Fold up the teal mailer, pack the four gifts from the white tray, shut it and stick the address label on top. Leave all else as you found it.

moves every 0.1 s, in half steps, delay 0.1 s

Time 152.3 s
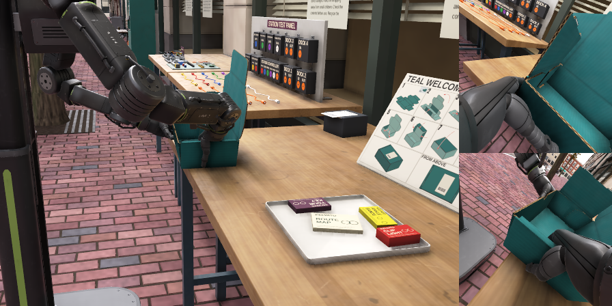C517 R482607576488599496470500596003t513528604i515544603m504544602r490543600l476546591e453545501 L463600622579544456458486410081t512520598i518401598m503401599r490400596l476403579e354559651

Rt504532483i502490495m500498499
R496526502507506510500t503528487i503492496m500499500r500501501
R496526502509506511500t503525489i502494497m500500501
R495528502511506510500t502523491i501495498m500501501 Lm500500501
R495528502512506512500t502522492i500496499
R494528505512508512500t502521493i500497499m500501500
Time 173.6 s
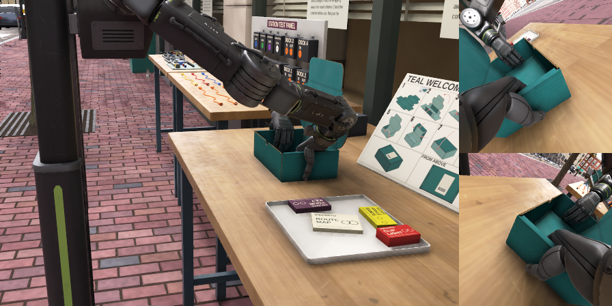C517 R551607552490599486458508590009t513527604i517550604m503548603r490546601l477549591e512535497 L536605609485599497472499596010t513472604i518450605m503449605r489448602l476448592e480519647

Rt500498499i500502500m500502500r500502500l500502500 Lt500502500i500498500m500498500r500499500l500496500
Rt500493500i500507501m500507501r500509500l499509500 Lt500506500i500494500m500494500r500495500l500493500
R499498498499502503500t499494500i500505501m500506501r500508501l500508500 L499498498t500503500i500497500m500498500r500498500l500497500
R499492498t499489500i500510501m500511502r500512501l500510501 L499492498t500507500i500493500m500494500r500493500l500494500
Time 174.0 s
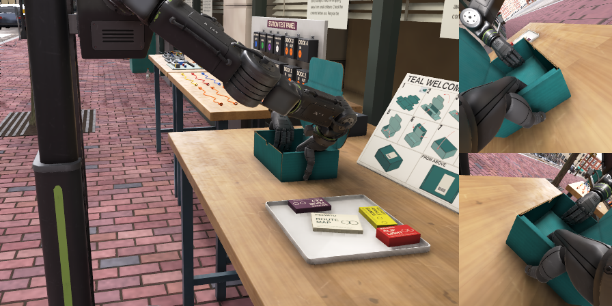C517 R551607552490599486458508590017t513523604i517554605m503551603r490551601l476554591e512535498 L536605609485599497472499596018t513476604i518446605m503445605r489445602l476442592e480519647

R499484498t500497501i500505501r500506501l500505500 L499484498t500503500i500497500m500498500r500498500l500498500
R497474499t500494500i500509500m500514501r500511501l500508500e511482486 L498472501t500508500i500492500m500492500r500493500l500493500
R497458499t500495500i500507500m500511500r500509500l500508500e518472476 L497460499t500508500i500492500m500491500r500492500l500492500
R497434497t500495500i500505500m500506500e523460463 L497436499i500493500
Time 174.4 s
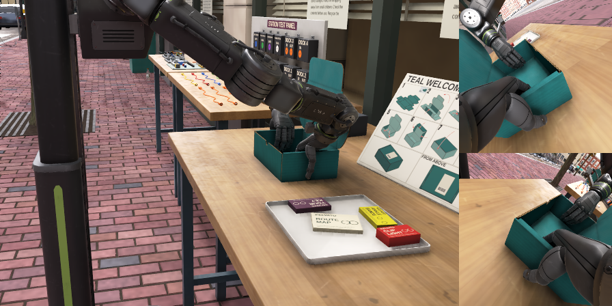C517 R551605552489598486459508591034t512516604i517563605m503564605r490562602l477563592e512534497 L537602609485599497471499596030t513482604i518439605m503439605r489439602l476437592e480518648

R497412497m500501500e520456456 L497416499498498501500t500504500m500496500
R495398494506506499500m500498500e515458441 L493400503496494495500
R493400490512514497500 L488398508491488491500
R493416485519526494500m500499500 L482412513486478484500
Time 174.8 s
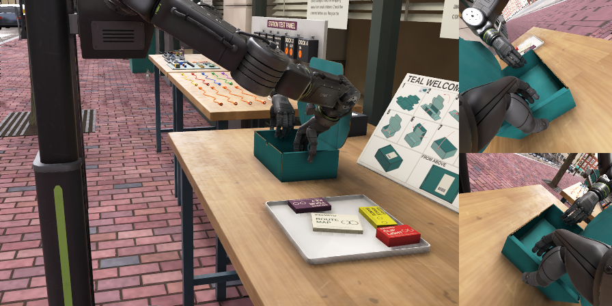C517 R551592551489599487460508591042t512512604i517566605m503567605r490567602l477568592e515528489 L536590609486599496470500595040t513487604i518434605m503434605r489434602l476432592e478510653

R492438482525534493500 L477432517482472480500
R492458477529540491500 L474454521478466477500
R492470477529542491500 L473468523477464473500
R491478476531542490500 L471476524475462474500
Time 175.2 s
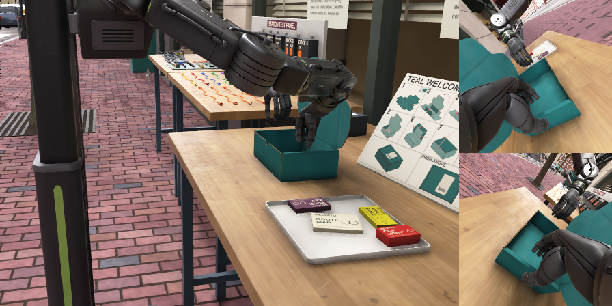C517 R550582549493600501477497597041t512512604i517566605m503566605r490567602l477568592e512526475 L534580612498599485457512589041t513487604i518434605m503434605r489434602l476432592e468504664

R490482478531542490500 L471480524477462473500
R490484478531542490500 L471482524477462473500
R490484478531542490500 L473482523477462473500
R490484478531542490500 L472482521477462473500
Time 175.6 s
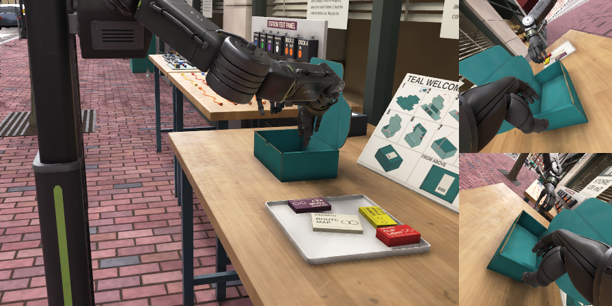C517 R549579546500598518499482598041t512512604i517566605m503566605r490567602l477568592e504527462 L530576615516595474443530576041t513487604i518434605m503434605r489434602l476432592e454506672

R490484478531542490500 L471482524479460474500
R490484478531542490500 L469484527483458477500
R490486478531542490500e453492449 L467486528486454484500
R490486478530542489500 L465488529492454493500
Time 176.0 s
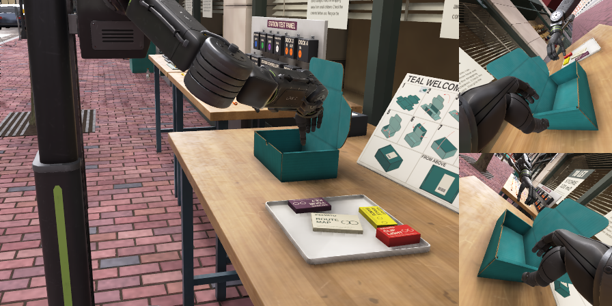C517 R548577544511594533519466592041t512512604i517566605m503566605r490567602l477568592e496527453 L527573619534589469433546559041t513487604i518434605m503434605r489434602l476432592e439512675

R490486478530544489500 L467490528499452503500
R489484481530542489500 L469494527503454512500
R486482484531540490500 L470496527507456521500
R485482481526542495500 L471500528510458526500
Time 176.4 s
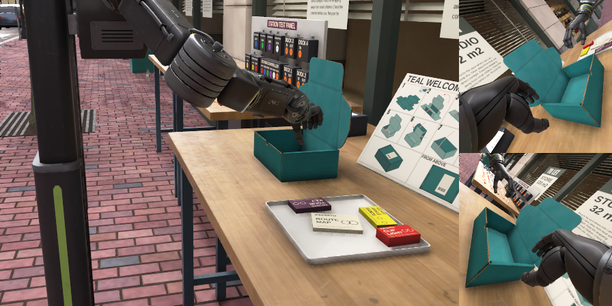C517 R548574541526587542537451579041t512512604i517566605m503566605r490567602l477568592e489526446 L522572624540589478420546539041t513487604i518434605m503434605r489434602l476432592e430511677

R485486467516546501500 L471502528513460529500
R487492453498546510500 L472504526512464527500
R491498441482544519500 L474504521511470524500
R492500440473536528500 L482502513507478516500
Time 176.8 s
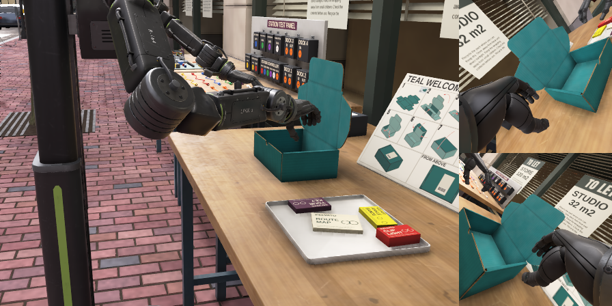C517 R546572537534584542553446565041t512512604i517566605m503566605r490567602l477568592e472540447 L518572628530595491408532523041t513487604i518434605m503434605r489434602l476432592e431503679

R493502446468530532500
R495502454468522530500
R492502464472518526500
R495500474480510518500
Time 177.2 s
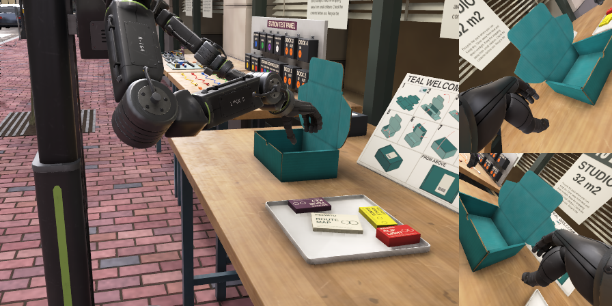C517 R544573528525594524570465562041t512512604i517566605m503566605r490567602l477568592e465545450 L516573630526597495405526517041t513487604i518434605m503434605r489434602l476432592e432501679

hold
R497498493495502504500
hold
hold
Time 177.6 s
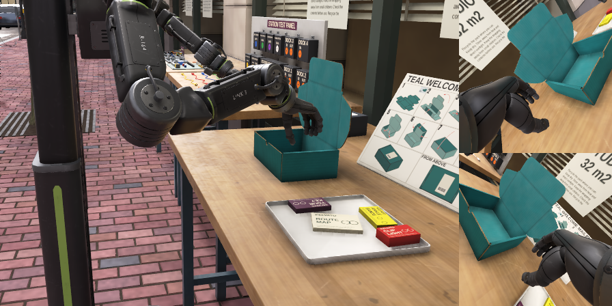C517 R544573526520597517574474562041t512512604i517566605m503566605r490567602l477568592e466544450 L516573630526597496405526517041t513487604i518434605m503434605r489434602l476432592e432501679

hold
Lt500501500i500498500
Lt500506501i500493501m500496501r500498501
Lt500514501i500485501m500489501r500492501l500496499
Lt500519500i500483500m500482501r500487501l500492498
Lt500517498i500485498m500481499r500481500l500485496
Li500491498r500485499l500485495
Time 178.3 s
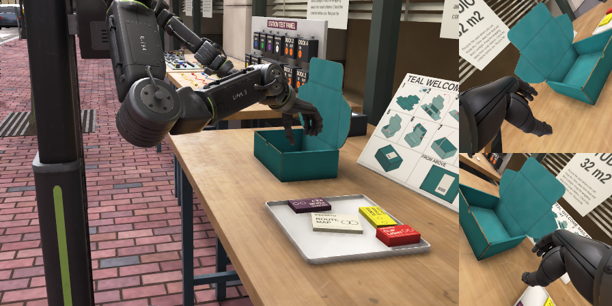C517 R544573526520597517574474562041t512512604i517566605m503566605r490567602l477568592e466544450 L516573630526597496405526517066t513500605i518419606m503423606r489426603l476428591e432501679

Lr500490499
Ll500495497
Ll500498499
hold
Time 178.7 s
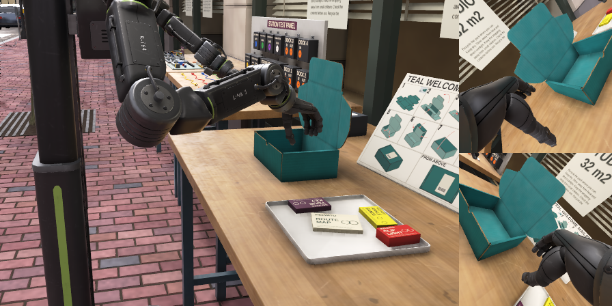C517 R544573526520597517574474562041t512512604i517566605m503566605r490567602l477568592e466544450 L516573630526597496405526517081t513510603i518412605m503410605r489410602l476413586e432501679

Rt500499500i500502500m500501500
Rt500494501i500509501m500505501r500502501l500501500
Rt500485501i500514501m500513501r500508501l500505499
Rt500481499i500519499m500519500r500516501l500512497
Rt500484497i500512498m500518499r500519499l500514496
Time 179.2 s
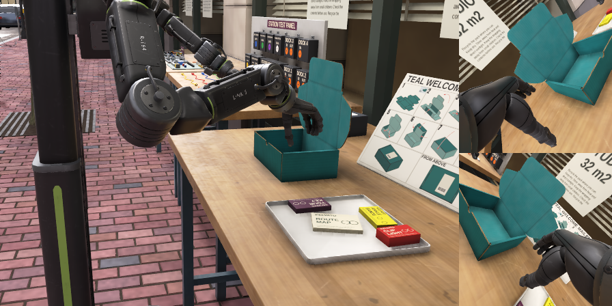C517 R544573526520597517574474562062t512502606i517578607m503575606r490572603l477571592e466544450 L516573630526597496405526517081t513510603i518412605m503410605r489410602l476412586e432501679

Rt500491498i500508498l500514495
Rr500508499
hold
hold
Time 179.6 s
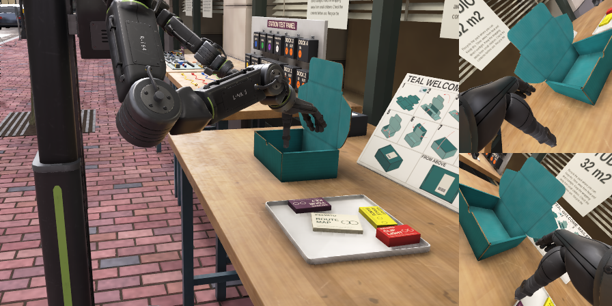C517 R544573526520597517574474562080t512490603i517588605m503589605r490590602l476587586e466544450 L516573630526597496405526517081t513510603i518412605m503410605r489410602l476412586e432501679

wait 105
R502502486498494501500
R507506473495486502500
R515512447491474504500e529438454
R523516426488464508500e541414444
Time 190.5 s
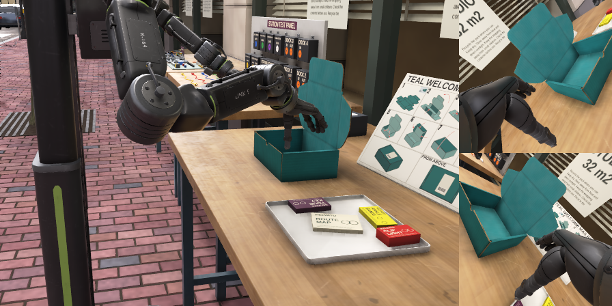C517 R544573524519597516572475565080t512490603i518589604m503589605r490590602l476587586e467543448 L516573630526597495405526517081t513510603i518412605m503410605r489410602l476412586e432501679

R531516409488456508500e545406444
R536516400486454508500
R535516398485452507500
R535516398485452507500
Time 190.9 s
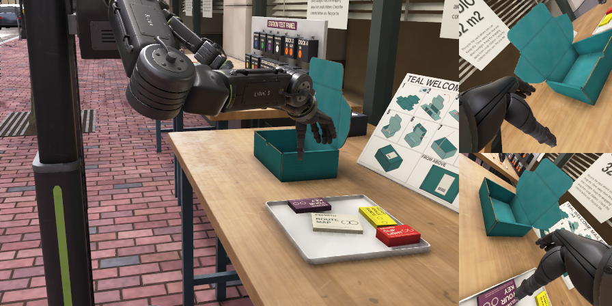C517 R549577510511599512556484581080t512490603i518589604m503589605r490590602l476587586e473530440 L516573630526597496405526517081t513510603i518412605m503410605r489410602l476412586e432501679

R533514399485450507500
R532516402486450508500
R531516404486450508500
R531516409488452508500
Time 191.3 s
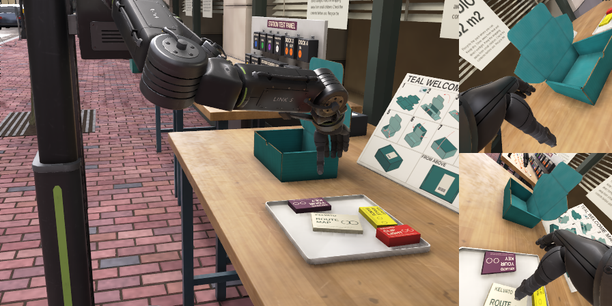C517 R554580494504600506533493594080t512490603i518589604m503589605r490590602l476587586e479525440 L516573630526597496405526517081t513510603i518412605m503410605r489410602l476412586e432501679

R524512423489460505500
R517510442491468504500e539496524
R509506463
hold
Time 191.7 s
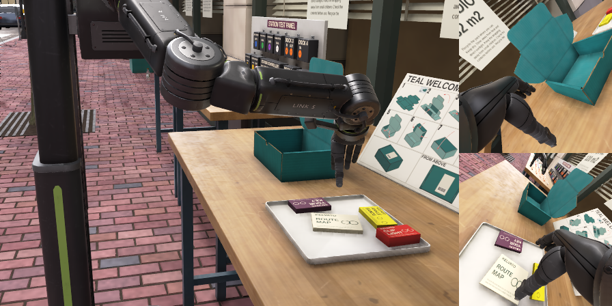C517 R558582482500600502513498599080t512490603i518589604m503589605r490590602l476587586e485526444 L516573630526597496405526517081t513510603i518412605m503410605r489410602l476412586e432501679

hold
hold
hold
R498498501
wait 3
